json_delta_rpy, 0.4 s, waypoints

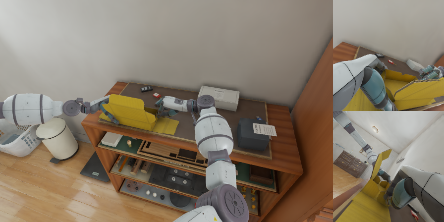R 834 -108 55, -1 69 -72, -3 72 69, 0, tips 14 43 153, 29 48 149, 8 55 90. L 814 85 43, 2 -88 -47, -100 0 -5, 108, tips 17 15 150, 28 -118 157, 5 -110 155. Base. Camera 193 -401 715, 69 26 -68, 31 -95 -5

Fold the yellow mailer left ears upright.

{"right": {"position": {"x": -17.5, "y": -70.3, "z": 11.5}, "rotation": {"roll": 0.7, "pitch": 0.2, "yaw": -0.1}, "thumb": {"thumb_x": 7.1, "thumb_y": 13.3, "thumb_z": -2.4}, "index": {"index_x": -2.0, "index_y": 12.1, "index_z": 5.2}, "middle": {"middle_x": 0.5, "middle_y": 0.0, "middle_z": -0.7}}, "left": {"position": {"x": 2.7, "y": -9.4, "z": -1.4}, "rotation": {"roll": 0.0, "pitch": -0.6, "yaw": 0.9}, "grip": 0.78, "thumb": {"thumb_x": 3.4, "thumb_y": -27.4, "thumb_z": 4.4}, "index": {"index_x": 1.4, "index_y": 9.5, "index_z": 1.9}, "middle": {"middle_x": 0.6, "middle_y": 15.9, "middle_z": -2.7}}, "base": {"forward": 0.0, "left": 0.1, "turn_left": 0.0}}
